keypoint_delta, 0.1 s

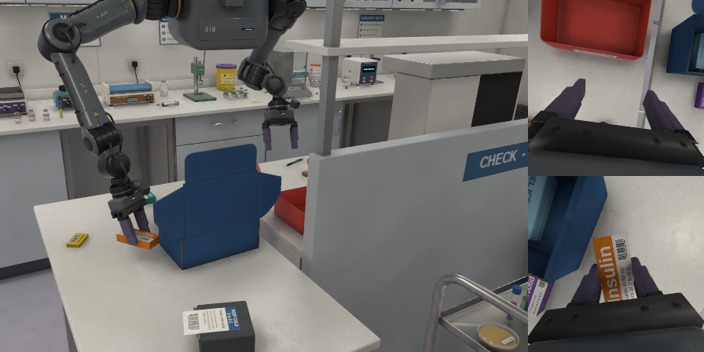R -330 651 1201, 30 94 -14, -38 -2 -92, 48. L 76 500 1591, 11 93 -36, -88 -7 -46, 94. Base. Camera 725, 1 36 93, 100 -3 0

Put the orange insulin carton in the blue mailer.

R520455507490502478486500501 L500500500 B500500500
